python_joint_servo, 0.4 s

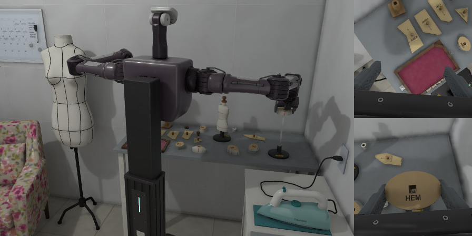R joints 81 85 -86 83 -46 11 -103, 580 -523 283, 64 17 -75, 25 -97 0, 85. L joints 75 96 -64 132 -75 3 -77, 400 331 314, 35 -15 -92, -43 -90 -1, 110. Torso joints 846. Base. Camera -1139 -669 816, 85 41 -34, 44 -90 0
right.servo_j([1.418, 1.492, -1.496, 1.448, -0.795, 0.194, -1.799])
right.gripper.move(0.085)
left.servo_j([1.311, 1.683, -1.120, 2.312, -1.309, 0.057, -1.351])
left.gripper.move(0.110)
torso.move(0.846)
base.move(0.000, 0.000, 0.000)

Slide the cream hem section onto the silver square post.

right.servo_j([1.346, 1.474, -1.530, 1.430, -0.691, 0.200, -1.800])
right.gripper.move(0.084)
